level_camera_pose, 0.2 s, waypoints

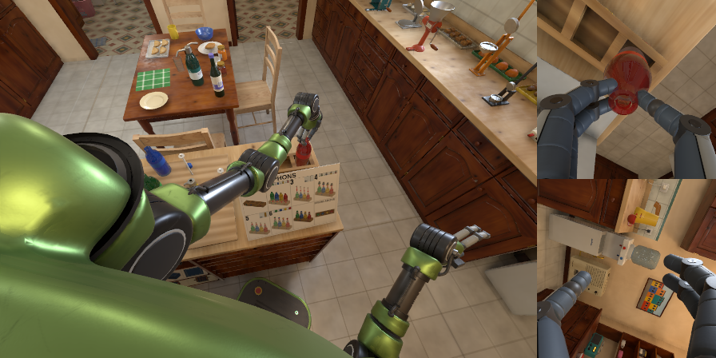R 604 634 164, 94 24 25, 12 -90 41, 80, tips 0 -49 146, 12 48 147, -12 48 147. L 175 723 665, -6 100 -5, 75 8 66, 19, tips 0 18 145, 12 -18 146, -12 -18 146. Base. Camera 934, 0 85 53, 100 0 0
R651659291594524525512410541080t500500500i500500500m500500500 L544681416494600495575508566019t500500500i500500500m500500500 B500500500

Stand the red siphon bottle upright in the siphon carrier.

Rt500501500i500501500m500501500 L544682416494600495575508566004t500477490i500518493m500520492
